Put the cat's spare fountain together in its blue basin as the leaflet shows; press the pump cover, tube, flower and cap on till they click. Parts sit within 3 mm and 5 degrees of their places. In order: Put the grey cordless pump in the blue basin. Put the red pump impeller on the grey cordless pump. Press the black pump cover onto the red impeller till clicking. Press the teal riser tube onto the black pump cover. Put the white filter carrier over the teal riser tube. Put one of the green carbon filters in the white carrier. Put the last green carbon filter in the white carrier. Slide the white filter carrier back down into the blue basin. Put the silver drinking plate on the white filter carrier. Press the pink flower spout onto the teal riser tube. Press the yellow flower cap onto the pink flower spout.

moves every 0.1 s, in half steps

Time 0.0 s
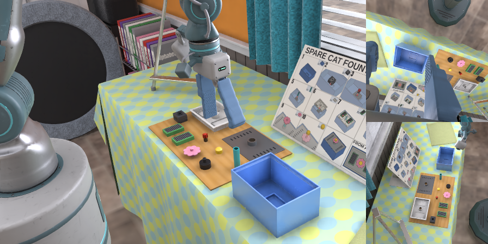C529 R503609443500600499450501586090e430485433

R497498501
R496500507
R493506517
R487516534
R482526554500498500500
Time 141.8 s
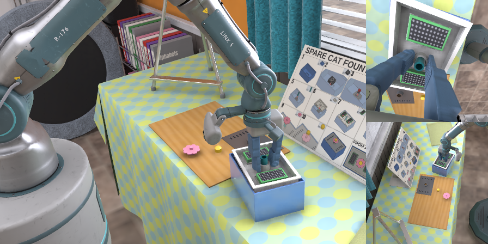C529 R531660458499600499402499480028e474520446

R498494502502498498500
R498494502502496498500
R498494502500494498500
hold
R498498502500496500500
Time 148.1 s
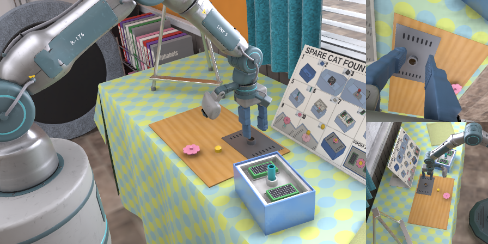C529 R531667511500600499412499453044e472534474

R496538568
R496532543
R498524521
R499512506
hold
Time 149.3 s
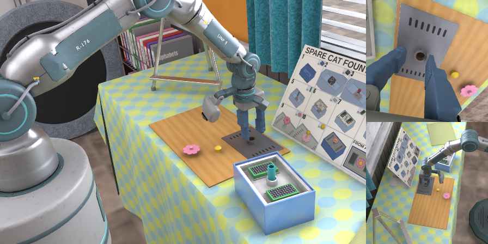C529 R531674519500600500412500453044e473543480

hold
R496506498
R496514498498500499500
R498520499
R498520499
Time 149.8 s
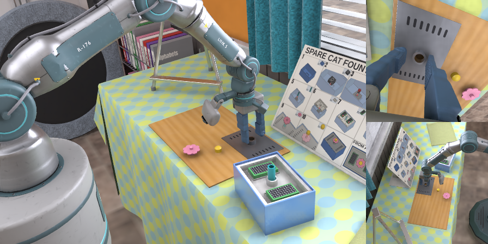C529 R530678519500600499412500453044e473546481

R501516498
R501510498
R500504500
hold
hold
R499496497500500500460
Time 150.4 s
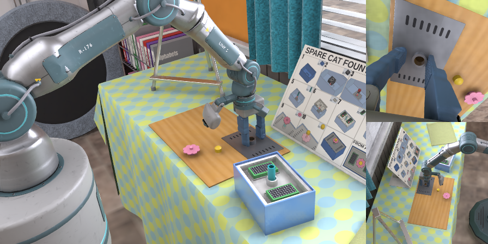C529 R531680519500600499412500453044e474548482

R501496498500500500460
R500498500500500500460
hold
R498498499500500500470
hold
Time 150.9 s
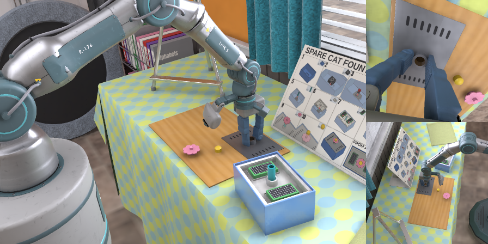C529 R531680519500600499412500453030e474548482

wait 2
R499482497
R498466495
R499444484
R499430468500502500500
R501420446500504500500
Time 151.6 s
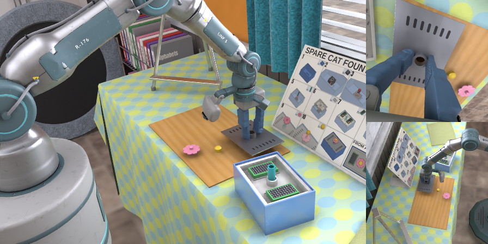C529 R531670516500600499412500453030e472540479

R501424430500508500500
R502432418500508500500
R503438412499508502500
R502446408499508502500
R502452404499508502500
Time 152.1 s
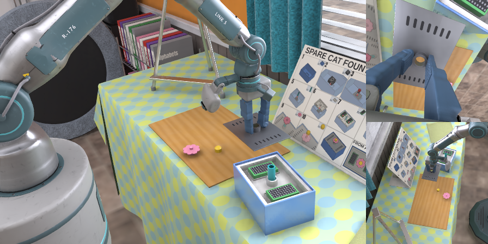C529 R532654495500600500409500460030e469523465

R502458400498508499500
R502464399498508499500
R500472399498508499500
R502476397500508500500
R503484396500508500500
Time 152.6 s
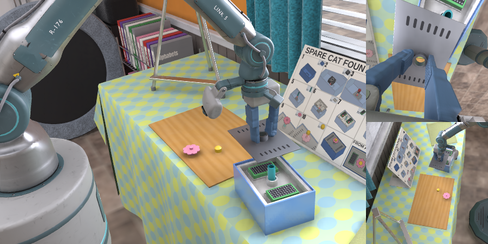C529 R532645468500600500406500466030e467513449

R502490399497508501500
R501500410
R501508427498504499500
R500516454
R499516477
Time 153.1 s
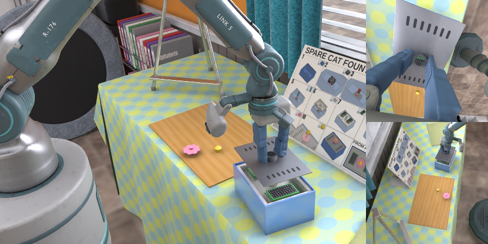C529 R533647447500600500404500471030e469512438

R498510493
hold
hold
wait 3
R497496503
hold
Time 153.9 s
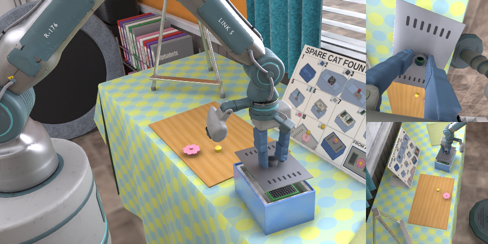C529 R533649446500600499404500471030e470513438

hold
hold
hold
R498500501
R498502501
R498504499
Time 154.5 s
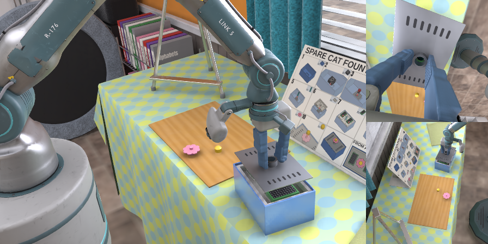C529 R533649447500600499404500471030e470513438

R496504499
R496504499
R498504501
R498504501
R498506501
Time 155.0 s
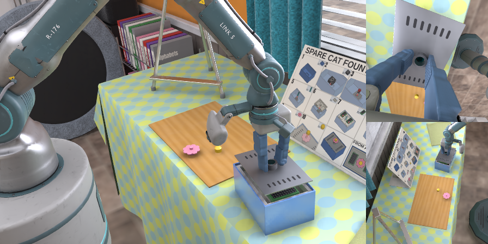C529 R533652446500600499404500471030e471515438

R498508501
R498508499
R498508499
R496508499
R496508501
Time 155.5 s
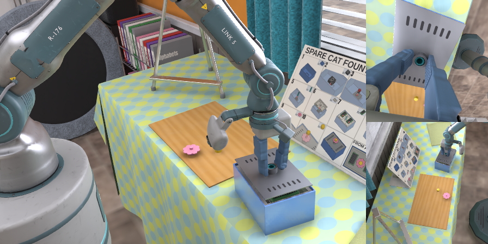C529 R533655446500600499404500471030e473516438

R498508501
R498508501
R498508501
R498508499
R498508499
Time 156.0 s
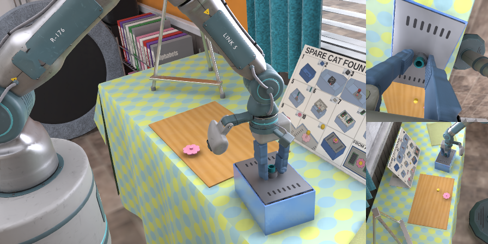C529 R533658446500600499404500471030e474518439

R498506499
R498504501
hold
R498498501
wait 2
R498498501500500500510
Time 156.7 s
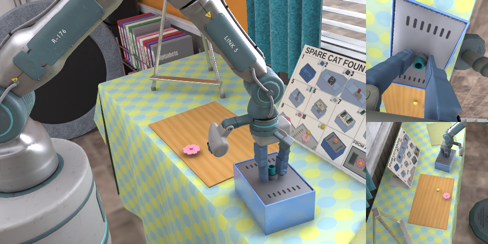C529 R533659446500600499404500471030e475519439

hold
hold
hold
R496496501
R494492500
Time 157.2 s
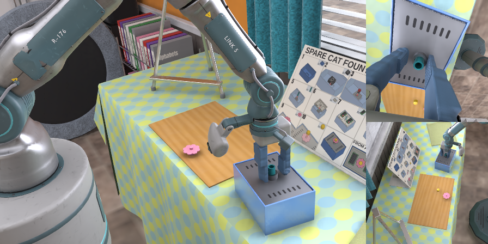C529 R533659446500600499404500471040e475520439

R493486502
R489476507
R482472519
R464476541
R448484562499504502500
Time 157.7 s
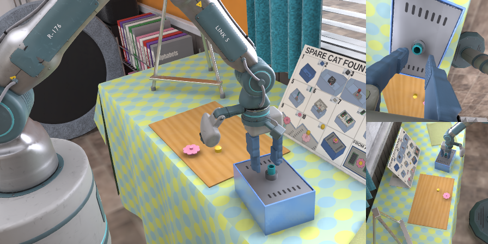C529 R528654452500600499404500471040e471515441

R435492576499506504500
R428498583499508504500
R426504588499508504500
R427506587501508504528
R427508586501508506500
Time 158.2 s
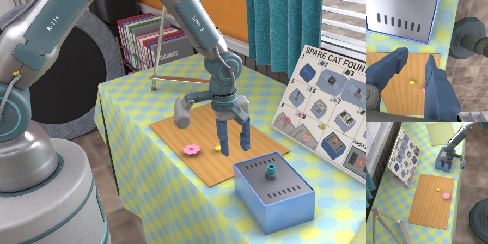C529 R510655475497600498402497478048e464511455

R427510584501508506500
R428514586501508504500
R428516585501508504500
R428520586501508506500
R428524585501508506500
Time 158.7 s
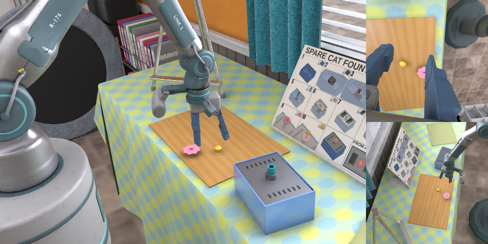C529 R491660497493600498401492486068e457512470

R430528583502506504500
R436534576502506504500
R446538566502506504500
R459540547
R476534527502502502500
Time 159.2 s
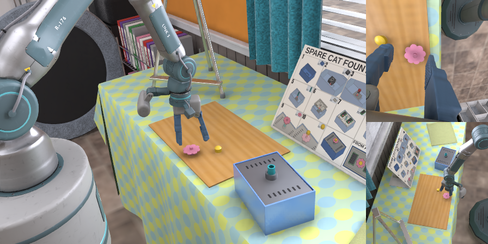C529 R477670514490599498401490490068e453520485

R490524509
hold
hold
R500498498
hold
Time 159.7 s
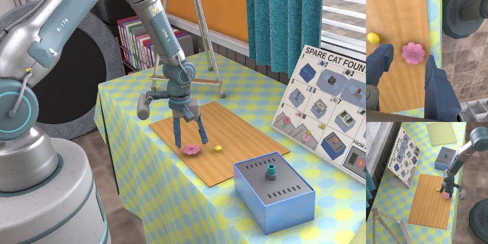C529 R477672515489599498401489490068e453522487

R500500500
R500508502
R500516502500498498500
R500522500
R500522500
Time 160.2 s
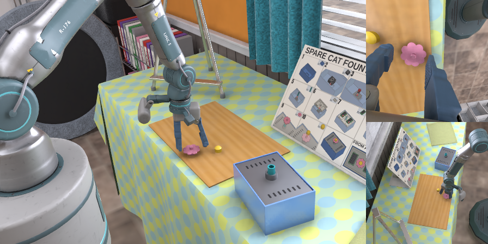C529 R477676516490599498401490490068e454525488

R500520498
R500516498
R500510496
R502506498
hold
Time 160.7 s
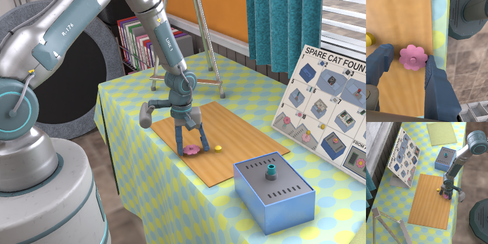C529 R477680516490599498401490490068e456529490

hold
R500498498500500500460
R500498498500500500460
R500498498500500500460
R500498498500500500460
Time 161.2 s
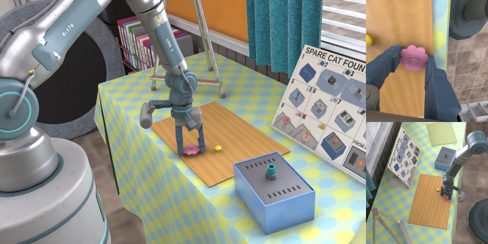C529 R477680516490599498401490490053e456529490

R500498498500500500490
R498498498500500500490
R498498498500500500490
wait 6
R500498496
hold
R500498496
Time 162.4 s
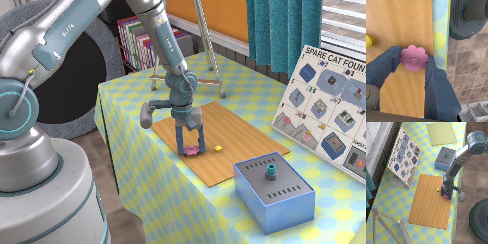C529 R478680516490599498401490489053e456529490

hold
hold
R502484494
R507468488
R522456469502502500500
R537454448500504500500
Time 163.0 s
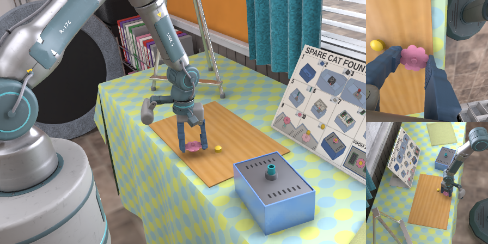C529 R481674511490599499401490490053e456525486

R554452431500506500500
R561454420498506500500
R562454416498506500500
R563456415498508498500
R564456416498508498500
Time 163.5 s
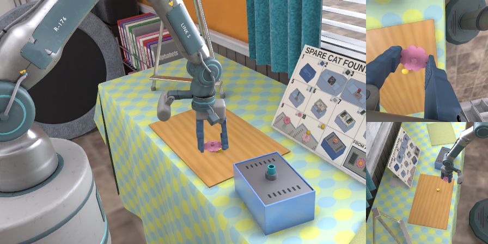C529 R497663491490600499401490497053e462516469

R565456417498508498500
R564458416498508498500
R565458415498508498500
R564458417498508498500
R565456418498508498500
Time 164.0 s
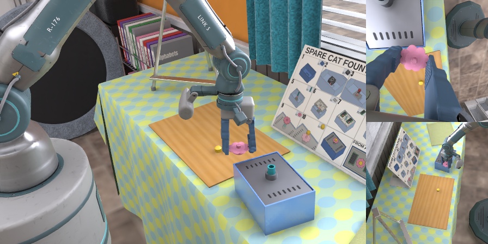C529 R514652469491600500401491504053e465512453

R566458418498508498500
R565464418498508498500
R556480425
R547496438498504498500
R527510462
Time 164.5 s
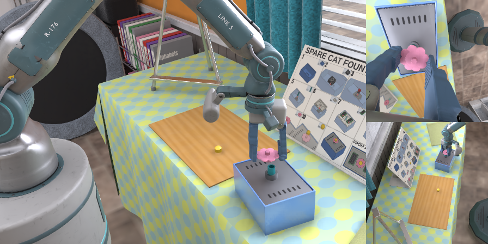C529 R529647449491600499401491510053e469513440

R512518484
R501514496
hold
hold
hold
hold
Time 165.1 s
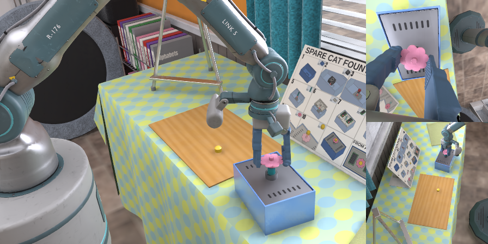C529 R530649448492600499401492510053e471515439

hold
R497496505
hold
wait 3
R498500500
R498504500502500500500
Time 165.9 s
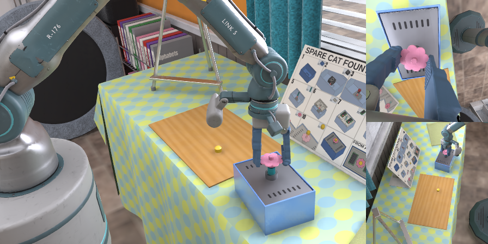C529 R530649449492600499401492510053e471515440

R498506500
R498504500
R496504503
R496504503
R496506501
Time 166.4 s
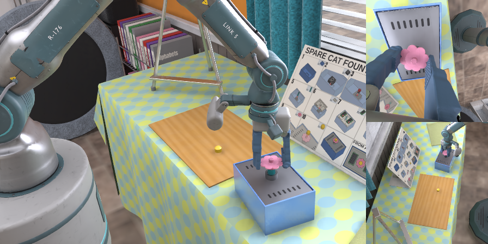C529 R530651449492600500401492510053e472516440

R498508500
R498512500
R498508500
R498506500
R496508501
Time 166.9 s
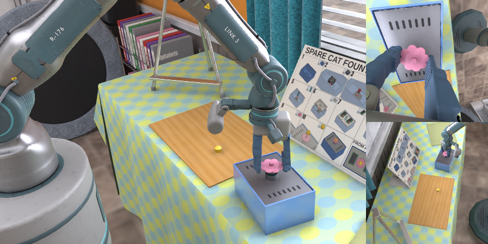C529 R530654449492600500401492510053e473518440

R496512501
R496516501
R496518501
R498518500
hold
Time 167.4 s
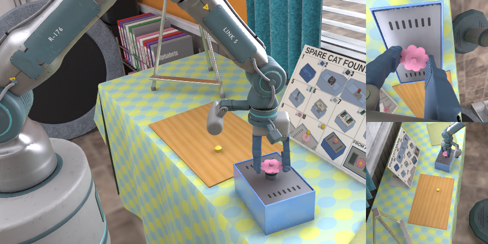C529 R530654449493600499401493510053e474518440

R496514501
R496508501
R496504501
R496500501500498502500
hold
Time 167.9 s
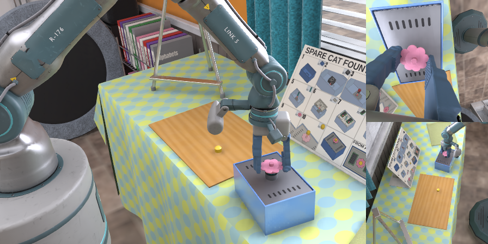C529 R530654449492600499401492510053e474518440

hold
R496496501
hold
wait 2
R498498500500500500510
R498500500500500500509
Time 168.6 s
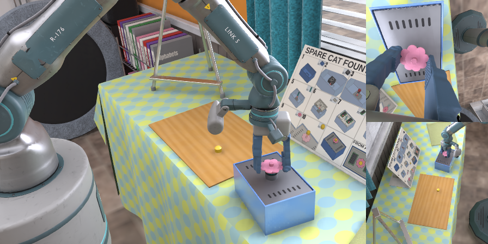C529 R530654449491600499401491509053e473518440

hold
hold
R496498503
R494496503
R494488501
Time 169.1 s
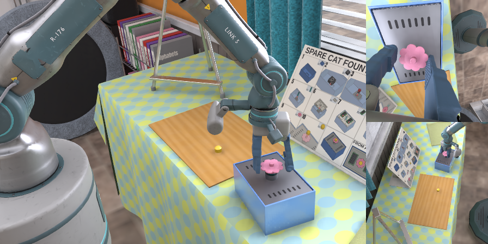C529 R530654449491600499401491509062e474518440

R496470501
R495458507
R487460526
R476474550
R465494575500500502500
